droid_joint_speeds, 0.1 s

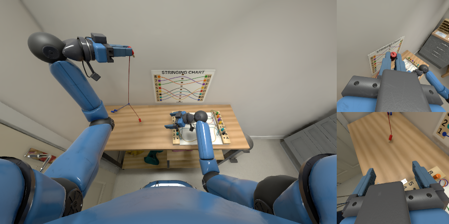R joints -5 6 108 48 -85 -56, 521 -13 953, 28 76 -58, 94 -35 0, 94. L joints 17 51 125 66 -106 -4, 567 157 1390, 61 -73 -30, -77 -64 -1, 14. Torso joints 679. Base. Camera 105 0 1597, 60 -1 -80, -1 -100 0

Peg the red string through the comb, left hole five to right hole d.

[-0.03, 0.01, -0.02, -0.01, 0.02, 0.01, 0.00, 0.09, 0.62, -0.44, 0.36, 0.10, 0.14, 1.00, 0.000, 0.000, 0.000, 0.00]
